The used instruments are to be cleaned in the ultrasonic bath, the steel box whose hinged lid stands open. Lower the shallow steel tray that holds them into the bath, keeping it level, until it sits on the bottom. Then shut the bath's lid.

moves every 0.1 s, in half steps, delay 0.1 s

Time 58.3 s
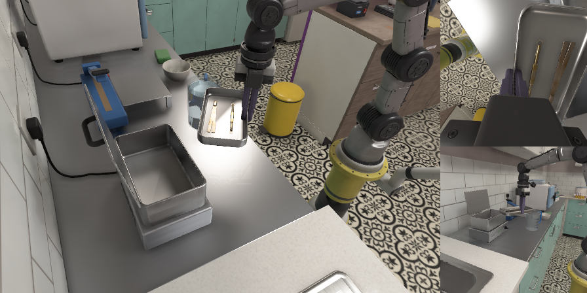C543 R519604387501600500400501499002e589532404

R415484451499464502500
R412500447499464502500
R409508448499464502500
R411508449499464502500
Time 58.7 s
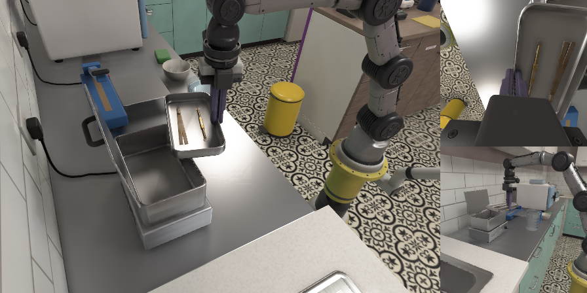C543 R503602377501600500403501475002e575538398

R418514452499468502500
R429522458499474502500
R454528471499484502500
R477528487
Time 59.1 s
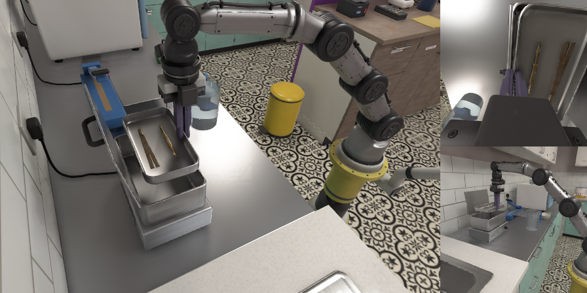C543 R486607367501600500412501453002e554557389

R491516496
hold
hold
hold
